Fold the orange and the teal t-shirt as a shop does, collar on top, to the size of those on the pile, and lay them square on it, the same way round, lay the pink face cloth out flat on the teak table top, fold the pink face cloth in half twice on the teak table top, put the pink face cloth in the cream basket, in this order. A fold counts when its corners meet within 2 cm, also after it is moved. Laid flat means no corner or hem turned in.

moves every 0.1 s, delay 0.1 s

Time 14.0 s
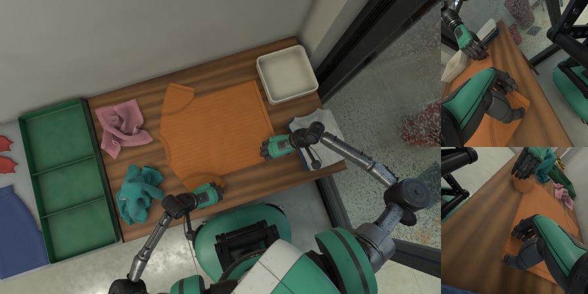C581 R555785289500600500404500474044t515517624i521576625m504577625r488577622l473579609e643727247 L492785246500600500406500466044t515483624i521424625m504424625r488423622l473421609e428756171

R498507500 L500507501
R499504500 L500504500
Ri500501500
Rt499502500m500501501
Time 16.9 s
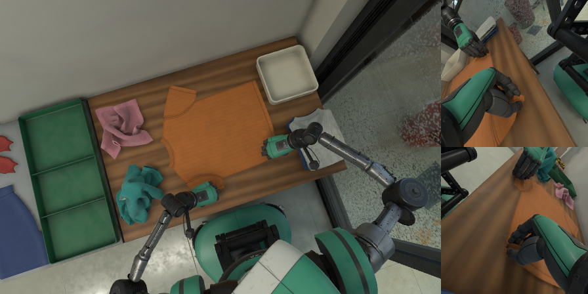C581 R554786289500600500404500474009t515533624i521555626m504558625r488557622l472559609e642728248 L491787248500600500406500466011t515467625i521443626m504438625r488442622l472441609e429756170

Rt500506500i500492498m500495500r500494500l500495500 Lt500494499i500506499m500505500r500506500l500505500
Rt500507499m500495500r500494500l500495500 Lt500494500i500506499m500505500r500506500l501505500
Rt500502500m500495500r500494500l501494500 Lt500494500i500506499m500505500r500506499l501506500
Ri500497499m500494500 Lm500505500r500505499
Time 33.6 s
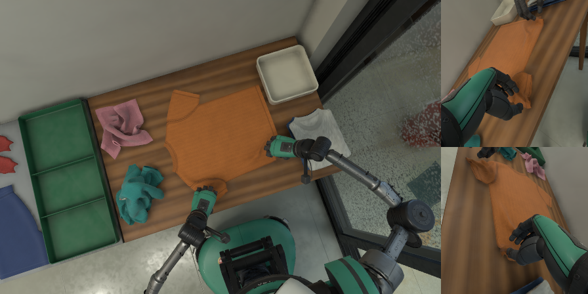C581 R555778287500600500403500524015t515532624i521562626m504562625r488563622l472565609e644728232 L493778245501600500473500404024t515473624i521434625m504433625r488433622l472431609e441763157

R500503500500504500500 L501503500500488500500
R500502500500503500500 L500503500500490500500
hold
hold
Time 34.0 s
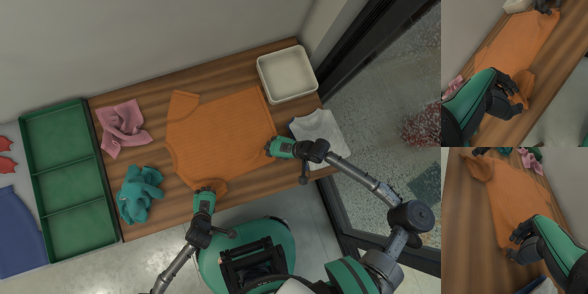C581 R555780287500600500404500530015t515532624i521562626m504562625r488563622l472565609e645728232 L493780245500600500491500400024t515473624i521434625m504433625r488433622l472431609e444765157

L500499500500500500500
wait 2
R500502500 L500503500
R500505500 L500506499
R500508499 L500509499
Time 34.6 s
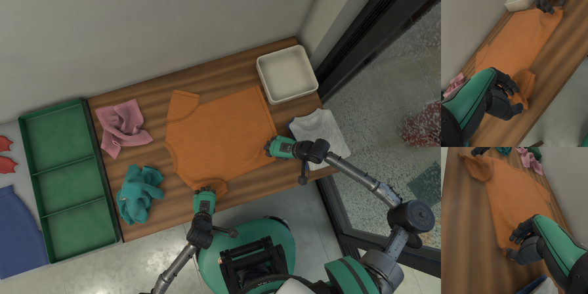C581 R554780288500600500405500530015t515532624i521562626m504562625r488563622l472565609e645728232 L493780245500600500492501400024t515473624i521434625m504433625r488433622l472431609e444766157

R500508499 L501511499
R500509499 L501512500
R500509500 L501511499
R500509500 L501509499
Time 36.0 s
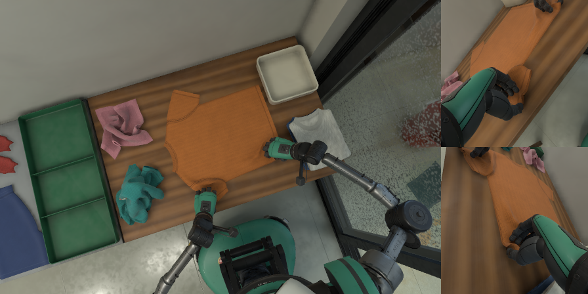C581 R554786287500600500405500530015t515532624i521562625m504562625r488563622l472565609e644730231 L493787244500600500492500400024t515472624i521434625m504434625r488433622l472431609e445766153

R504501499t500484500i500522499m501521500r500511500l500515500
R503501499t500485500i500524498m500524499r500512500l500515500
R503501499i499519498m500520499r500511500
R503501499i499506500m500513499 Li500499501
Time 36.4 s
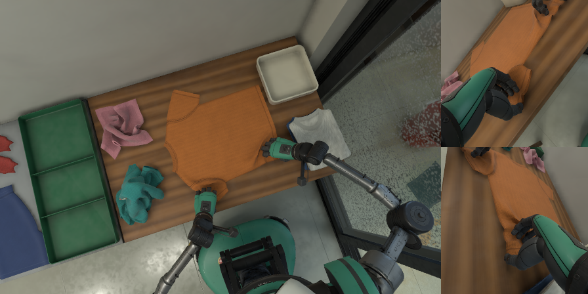C581 R555786287500600500405500530051t515517625i521583624m505581625r487575622l472580609e645730231 L493787244500600500492500400024t515472624i522434625m504434625r488433622l472431609e445766153

R504501499i500495502
R503500499i500491502m500501500 Li499499501
R503500499i500492501m500498501 Lt500501500
R503501499i500494500m499494501
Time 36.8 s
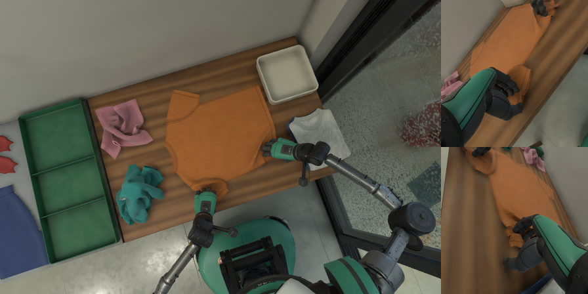C581 R557786287500600500405500530063t515512624i521587625m505593624r487583622l472585609e646729230 L493787244500600500492500400024t515472624i521434626m504434625r488433622l472431609e445766153

R504501499i500495500m499491501 L499502500
R504501499m500491501
R503501499i500497500m500493501
R503501499m500495501 Li500499500
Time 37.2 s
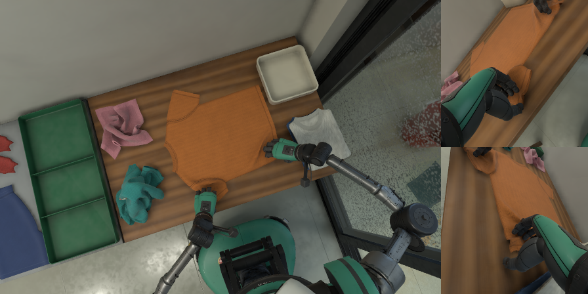C581 R558786286500600500405500530056t515512624i521581625m504585625r487583622l472585609e647728229 L494787244500600500492500400024t515473624i521434626m504434625r488433622l472431609e445766153

R503501499 Lt500500501
R503501500i500501500 Li500498500
Ri500502500
hold
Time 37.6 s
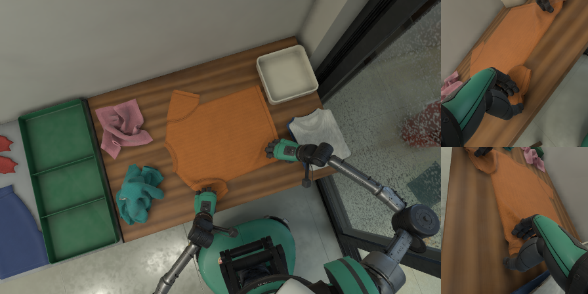C581 R559786286500600500405500530054t515512624i521580625m504581625r487583622l472585609e648728229 L494787244500600500492500400024t515473625i521434626m504434625r488433622l472431609e445766153

Ri500502500 Lt500501500
Li501499500
Rm501500500
R501501500t500503500i500497500m500496500r500497500l500496500
R500498500500503500500t500508500i500491500m500491500r500492500l500491500
R500495500500506500500t500512500i500488500m500488500r500488500l500487500 Lt499501500
R499491501500509500500t500511500i500488500m500489500r500488500l500488500 Lt499501499
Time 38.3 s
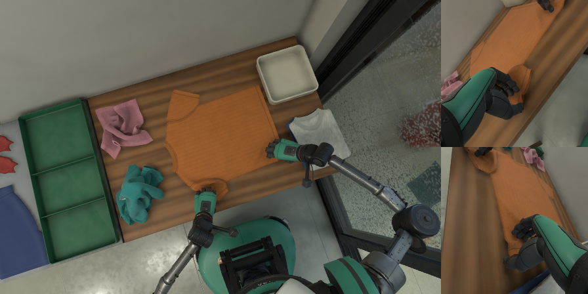C581 R559786286500600500405500531048t515515625i521578625m504577625r487580622l472580609e648727228 L493787244500600500492500400024t516473625i522433625m504434625r488433622l472431609e445766153

R499490501500511500500t500509500i500495500m500494500r500494500l500495500 Li499500500
R498492501500514500500t500503500i500496500m500497500r500495500l500497500 Lm500499501
R498496500500516499500t500499500i500499500r500496500l500497500
R498499500500518499500t501508498i500494499m500496499r500492500l501493500 Lt500497500i500501500m500501500r500505500l500505500
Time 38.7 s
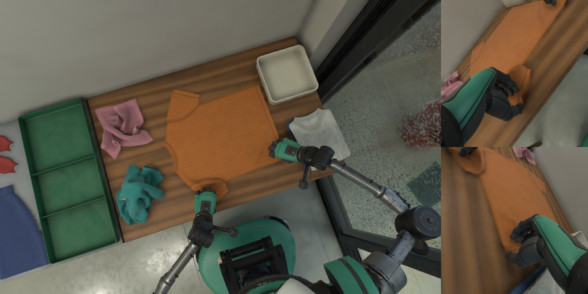C581 R559783286499600500411500545026t515526625i521568625m504567626r487569622l472570609e649726227 L493787244500600500492500400025t515473624i521434625m504434625r488433622l472431609e445766153

R498500500500519499500t500502500i500499500m500499500r500499500l501500500 Lt501491498i500504499m500502499r500506500l500506500
R497500500501519500500t501507498i500497499m500498499 Lt501486496i500507498m500504498
R497499500501519500500t500498500i500502500m500501500l500503500 Lt501490497m500503499l500503500
R499500500500516500500 Lt500497500i500502500m500501500r500501500
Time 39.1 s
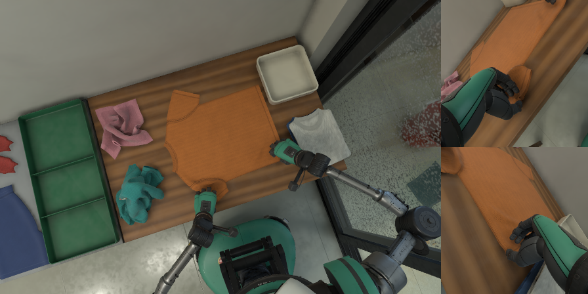C581 R558782286500600500425500566020t515530624i521565625m504565625r487565622l473567609e649726227 L493788244500600500492500400014t516465622i521437624m504436624r488438622l472436609e445766153

R499502500500511500500t499497501i500502501 Lt500504502i500499501r500501500
R500506499500506500500 Lt500505502i500498501r500502500l500501500
R500508499500503500500 Lt500504502m500500501l500502500
R500509500500502500500 Lt500503501r500502500
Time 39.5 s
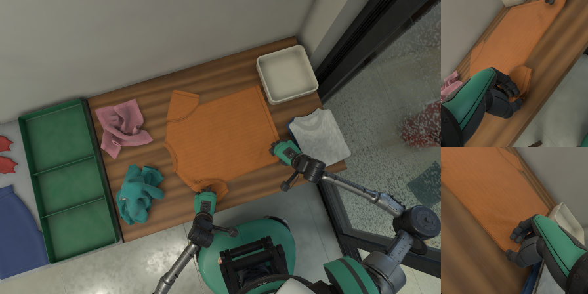C581 R558783286500600500437500578023t515528624i521566625m504565625r487566622l473568609e648728227 L493788244500600500492500400011t516464623i521439624m504437624r488440622l472438609e445766153

R500508500500502500500 Lt499503501
Li500499501l501501500
Lr500501500
R500501500
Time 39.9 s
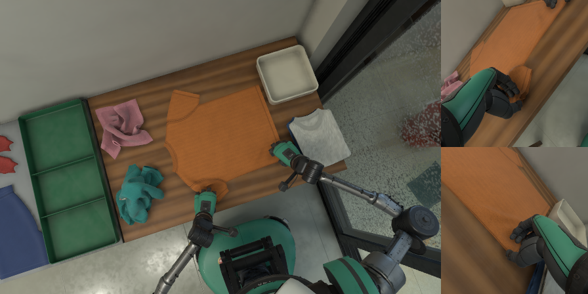C581 R558786286500600500439500579023t515528624i521566625m504565625r487566622l473568609e648729227 L493787244500600500492500400014t515467624i521439624m504438625r488442622l472440609e445766153

Rm500501500 Ll500501500
Ri500499500 Lm500501500r500501500
Rt500505500i500495500m500496500r500494500l500495500 L500501501t501491498i500504499m500503500
R499501501e498498503 L500501502t503476491i500512496m500507498
R498501503i500494500r500494500l500495500 L500501503t505464481i499519492m500511496l500501500
R498501503t500504500i500494500m500496500r500494500l500495500 L500501504t505468481i499519492m500511496r500501500l500502500
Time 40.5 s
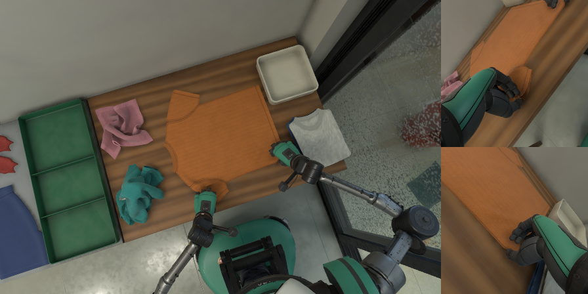C581 R558786286500600500439500579016t515531624i521563626m504562625r487561622l472564609e648729227 L493788244500600500492500400001t516459622i521443624m504441624r488443622l473441609e445766153

R498501503t500504500i500495500m500496501r500494500l500495500 L501500504r500502500
R498501503t500504500i500494500m500496501r500494499l500495500 L501500504t505469481i500521491m501507497r500502500l500502500
R498501503t500504500i500494500m500495500r500494499l500495500 L500501503t505468481i500522490m501508497r500503500l500503500
R498501503t500504500i500494500m500495500r500494500l500495500 L500501504i500523490r500503500
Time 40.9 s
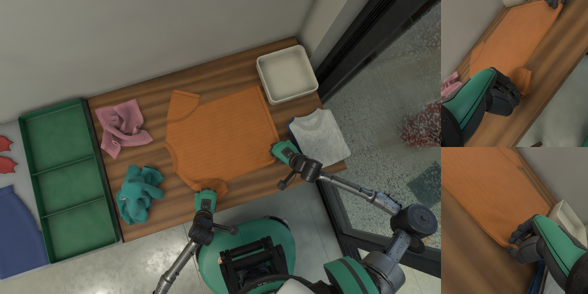C581 R557786287500600500439500579006t515536624i521556626m504557625r487554622l472558609e647729228 L494788246500600500492500400000t516456621i520442624m504446623r488445622l472443609e445767155

Rt500504500i500494499m500495500r500495500l500495500 Lt504468480m501509496l500503500
R499501501t500505500i500494498m500495500r500496500l500495500 Li497523489m501509496r500502500
Rt500507500m500495500l500495500 L500501501t505468480i498524489l500502500
Rt500503499m500494500
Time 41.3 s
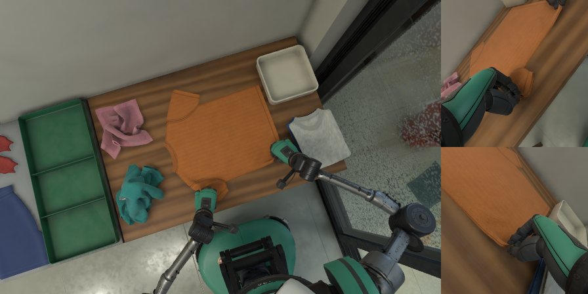C581 R556786288500600500439500579000t515537625i521551626m504552626r487548622l472552609e646730229 L494787247500600500492500400000t516454621i521443625m504447623r488448622l472446609e446767156

Rt502521492i499490496m500494497 Lm500510496
Rt504538481i498481491m501490494 Lt505467479r500501500l500501500
Rt507549470i497474486m502487491 Li498525489
Rm502487492 Li498525488m502510495r500501500
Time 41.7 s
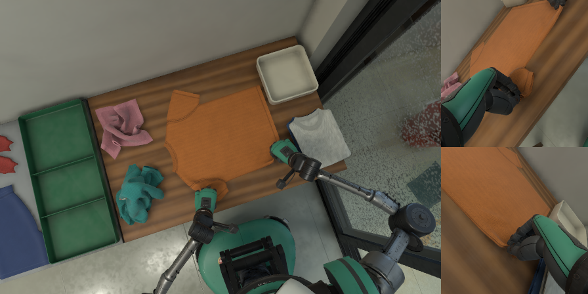C581 R556786288500600500439500579000t515538625i521550625m503550626r487547622l472549609e646730229 L494787247500600500492500400000t516455621i521444625m503448623r488449622l472448609e446767156

Rt507547471 Lt506466479r500501500l500501500
L499502500t506465478i498525487
hold
Ri497473485 Lm501511495
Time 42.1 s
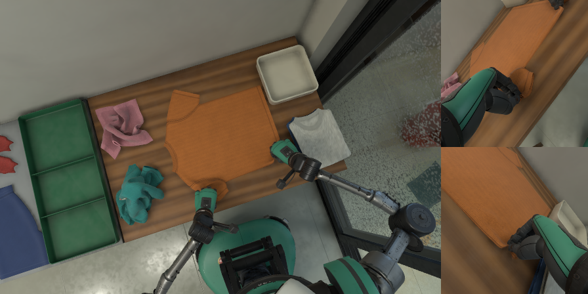C581 R556786288500600500439500579000t514542624i521550626m502549625r487547622l472549609e646730229 L494787247500600500492500400000t516455622i522444626m504448624r488451622l472449609e446767156

L500501500
R500498502499501499500 L499496502499499500500
R500496502498501499500 L498489504
R499493504497502498500 L497483508498499500500r500501500
R499492505497502497500 L496479511498499500500
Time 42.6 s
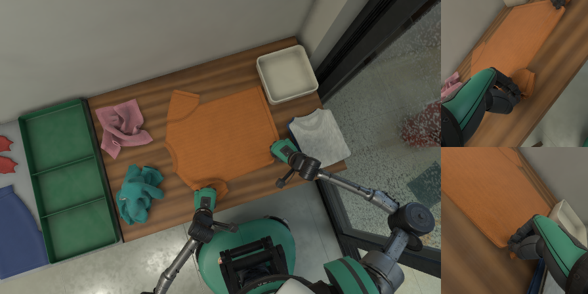C581 R556786288501600499440502580000t514542624i521550626m502549625r487547622l472549609e646730230 L493786248500600499493499400000t517454622i523444626m505447625r488451622l472449609e446767157

R498491506497502497500 L495477514497498500500
R498492506496503497500 L493477517497498501500
R498493509495504496500 L491479522497498501500
R497494510493504496500 L488480528496498500500
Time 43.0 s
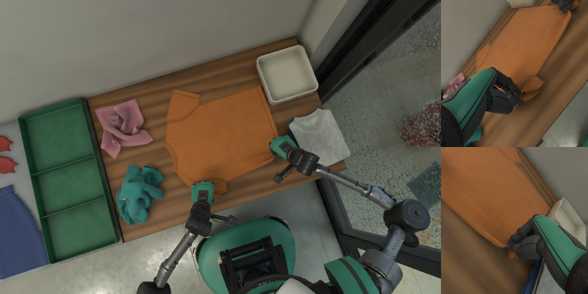C581 R556782290504600494442508581000t514543624i521551626m502549625r487547622l472549609e643731233 L491777253500600496495496400000t517454622i523444626m505447625r488452622l472449609e447766167

R496494513493505496500 L485482534495497500500
R496495514493506495500 L484483539495497500500
R496497515493505495500 L484489540495497500500
R496499514493505496500 L485494539495497500500
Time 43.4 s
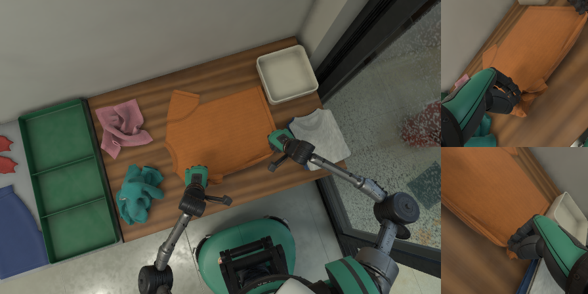C581 R554780295509598484449519584000t514543624i521551626m502549625r487547622l472549609e636732238 L486769265500599489499489401000t517454622i523444626m505447625r488452622l472449609e449761182

R497500513493504496500 L487501535495497501500
R497501512494504496500t507542473 L488506532495497501500
R497502511495503497500 L489511528496498500500
R497503509495503497500 L491512525497498500500
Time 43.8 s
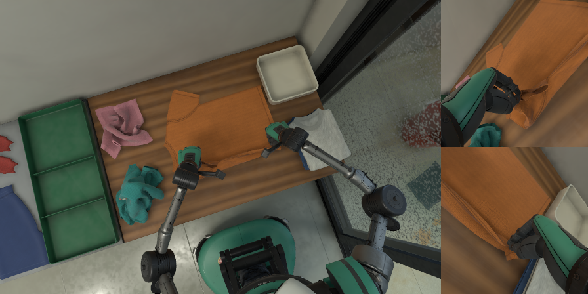C581 R553780300514595473455530584000t514545623i522551626m501550625r487547622l472549609e628733244 L481769280500598481502481402000t517454622i523444626m505447625r488452622l472449609e453755194

R498503508496503498500t508537475i496475486 L493513521497499500500
R498503506497502498500t508535476 L494511517498499500500
R499502503498501499500 L497507509
L499503503
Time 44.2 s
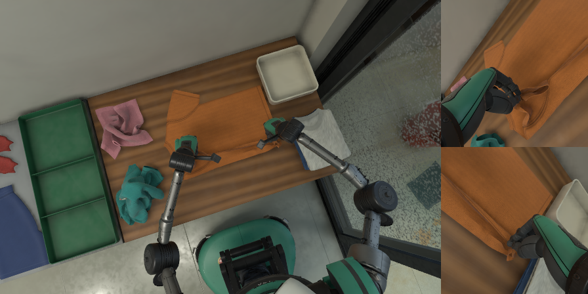C581 R552781303516593467459537584000t513550622i522547625m501552626r487547622l472549609e622733246 L478774288501597476504476403000t517454622i523444626m505447625r488452622l472449609e456751200

Rt508535476m504484492
hold
hold
hold
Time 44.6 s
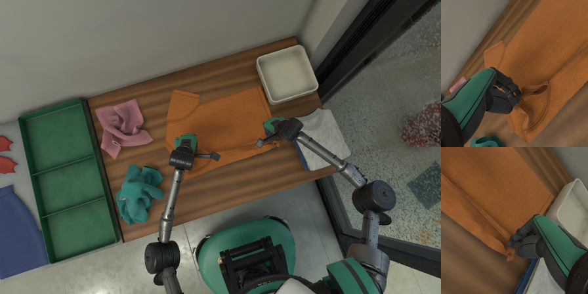C581 R552781303516593466460537584000t514551621i522547625m504554627r487547622l472549609e621733247 L477774289501597476504476403000t517454622i523444626m505447625r488452622l472449609e456751200

R500500500
Rt507534477m501480489
hold
hold
hold
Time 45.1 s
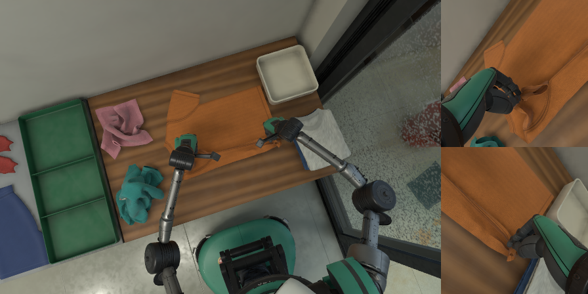C581 R552781303516593466460537584000t512551621i521545624m502555628r487547622l472549609e621734247 L477775289501597476504476403000t517454622i523444626m505447625r488452622l472449609e456751200

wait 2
R500500502500501499500 L498501505499500500500
R500500504499501499500 L496504510
R499500507498502499500 L495507516498500500500
R499501508498502499500 L495509518498500500500
